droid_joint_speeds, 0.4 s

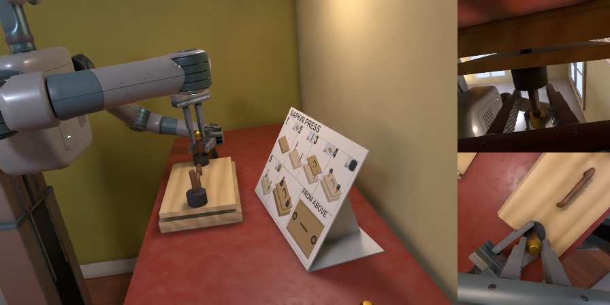R joints 90 -17 -92 86 -90 88 -19, 431 256 173, 0 0 -100, -85 -53 0, 29. L joints 12 53 -29 90 150 -84 77, 429 246 122, -17 -98 11, 98 -17 0, 50. Torso joints 751. Base. Camera 557 -965 565, -2 93 -36, 99 -3 -14

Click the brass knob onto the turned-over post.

[-0.02, 0.00, -0.02, -0.01, -0.02, -0.02, 0.00, 1.00, 0.00, 0.00, 0.00, 0.00, 0.00, 0.00, 0.00, 0.61, 0.000, 0.000, 0.000, 0.000]
